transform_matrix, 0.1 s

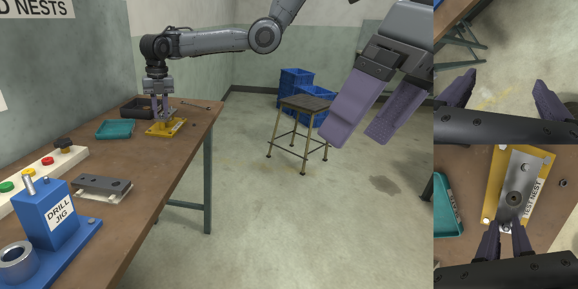R 452 -503 72, 0 0 -100, -96 29 0, 22. L 426 129 250, 21 -22 -95, -98 -2 -22, 94. Camera 703 264 364, -47 -76 -46, -86 52 2
right matrix: -0.294 -0.956 0.000 0.452 -0.956 0.294 -0.002 -0.503 0.002 -0.001 -1.000 0.072; gripper: 0.022
left matrix: -0.030 -0.976 0.214 0.426 -0.975 -0.019 -0.221 0.129 0.219 -0.215 -0.952 0.250; gripper: 0.094

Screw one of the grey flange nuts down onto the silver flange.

right matrix: 0.172 -0.985 0.001 0.452 -0.985 -0.172 -0.002 -0.503 0.002 -0.001 -1.000 0.072
left matrix: -0.028 -0.976 0.214 0.426 -0.975 -0.020 -0.220 0.129 0.219 -0.215 -0.952 0.250
